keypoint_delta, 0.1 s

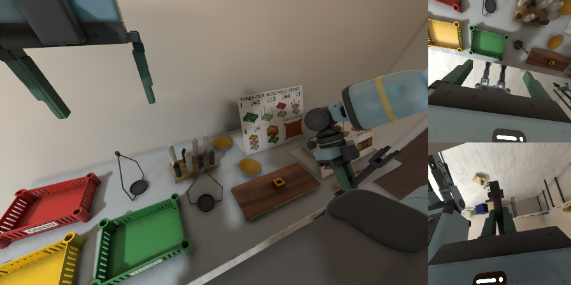R 389 364 227, 30 64 -71, 92 -1 39, 16. L -163 96 207, 0 100 0, 92 0 39, 110. Base. Camera 552, 0 66 75, 100 0 0

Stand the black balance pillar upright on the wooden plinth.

R487507512514499504486499492 L500500500 B500500500
